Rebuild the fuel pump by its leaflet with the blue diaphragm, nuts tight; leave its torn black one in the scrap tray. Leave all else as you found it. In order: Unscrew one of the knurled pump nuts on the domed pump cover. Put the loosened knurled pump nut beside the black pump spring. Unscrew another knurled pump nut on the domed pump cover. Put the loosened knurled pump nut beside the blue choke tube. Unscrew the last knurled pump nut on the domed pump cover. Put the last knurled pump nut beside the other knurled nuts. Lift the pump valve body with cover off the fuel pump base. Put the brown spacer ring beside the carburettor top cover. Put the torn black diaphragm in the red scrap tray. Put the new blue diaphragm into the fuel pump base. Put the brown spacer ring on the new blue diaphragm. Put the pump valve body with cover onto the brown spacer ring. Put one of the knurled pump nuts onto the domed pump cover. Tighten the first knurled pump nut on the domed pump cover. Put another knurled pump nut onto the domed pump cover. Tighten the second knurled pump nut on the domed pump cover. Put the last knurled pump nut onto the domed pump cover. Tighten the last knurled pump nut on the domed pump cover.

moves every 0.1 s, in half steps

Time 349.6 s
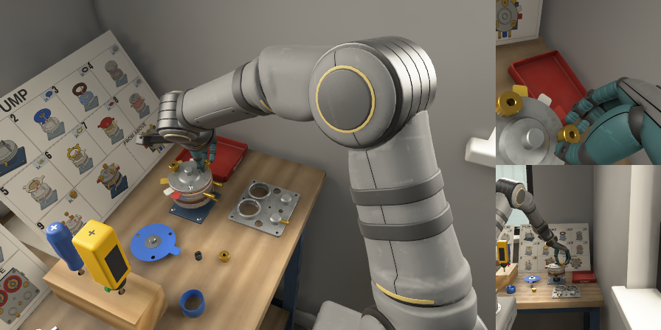C544 R475632393499600499532501595020t513523604i521556605m505556605e527548325

R498498501503654496500
R499500498500652496500
R499502498500652496500
R498502496500648496500t500501500
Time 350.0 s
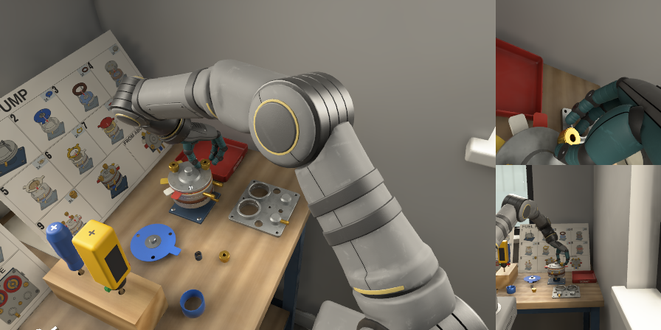C544 R475632393499600500592501539021t513522604i520556605m505556605e513561332

R497502495500614496500
R499502494499568498500
hold
hold
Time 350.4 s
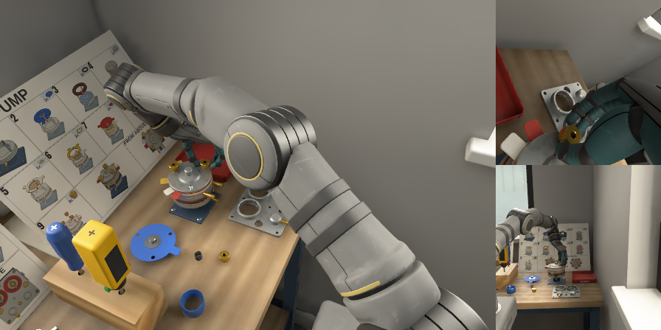C544 R475632393500600500600500501020t513523604i520556605m505556605e505574336

Rt500499500
hold
hold
hold
R501498502
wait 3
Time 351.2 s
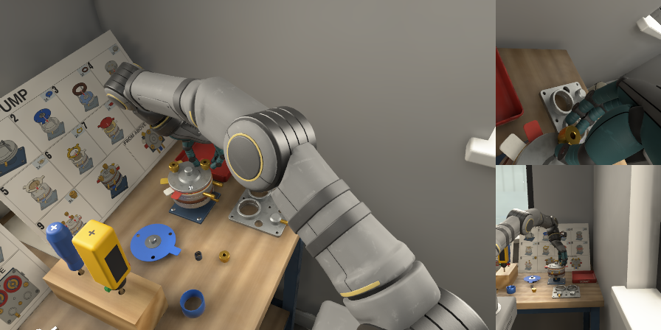C544 R475632393500600500600500500021t513522604i520556605m505556605e505575337

Rt500502500i500499500m500498500
Rt500505500i500495500m500495500
hold
Rt500502500i500495500m500495500
Rt500499500i500495500m501500500
